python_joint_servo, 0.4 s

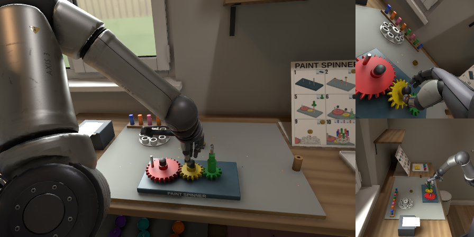R joints 143 -9 -62 140 113 -42 -108, 310 -404 86, 0 0 -100, 80 -60 0, 26, tips 13 20 104, 20 58 105, 5 59 105, -8 34 56. Torso joints 694. Base. Camera -146 -245 435, 87 -25 -43, -30 -95 -6
arm.servo_j([2.487, -0.155, -1.075, 2.438, 1.971, -0.735, -1.880])
arm.gripper.move(0.026)
arm.move_thumb(0.013, 0.020, 0.104)
arm.move_index(0.020, 0.058, 0.105)
arm.move_middle(0.005, 0.059, 0.105)
arm.move_ring(-0.008, 0.034, 0.056)
torso.move(0.694)
base.move(0.000, 0.000, 0.000)

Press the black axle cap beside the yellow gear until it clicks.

arm.servo_j([2.443, -0.128, -1.055, 2.429, 2.043, -0.751, -1.928])
arm.gripper.move(0.025)
arm.move_thumb(0.012, 0.020, 0.104)
arm.move_index(0.020, 0.057, 0.105)
arm.move_ring(-0.008, 0.033, 0.056)
